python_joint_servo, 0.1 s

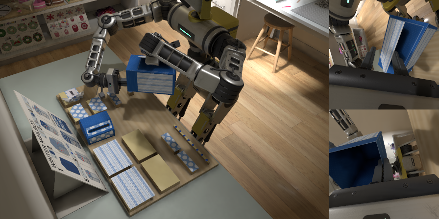R joints 80 25 -112 69 -2 94 -28, 355 -33 137, -76 65 0, 0 0 -100, 2. L joints 105 45 -84 110 -32 79 -153, 294 49 319, -48 -57 -67, 44 51 -74, 40. Torso joints 380. Base. Camera 854 924 1018, -41 -59 -70, -83 56 2
right.servo_j([1.388, 0.441, -1.962, 1.199, -0.032, 1.639, -0.496])
right.gripper.move(0.002)
left.servo_j([1.833, 0.784, -1.461, 1.915, -0.554, 1.379, -2.669])
left.gripper.move(0.040)
torso.move(0.380)
base.move(0.000, 0.000, 0.000)

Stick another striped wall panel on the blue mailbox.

right.servo_j([1.387, 0.441, -1.961, 1.199, -0.031, 1.641, -0.496])
right.gripper.move(0.000)
left.servo_j([1.834, 0.783, -1.460, 1.913, -0.555, 1.381, -2.668])
left.gripper.move(0.055)
